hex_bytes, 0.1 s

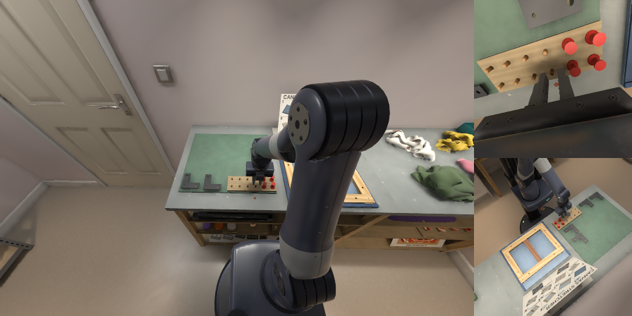R 92 620 391, -1 100 0, 100 1 -2, 19. Base. Camera 682, 0 76 65, 100 0 0

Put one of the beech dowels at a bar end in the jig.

7FB80280B800800800D39800800800
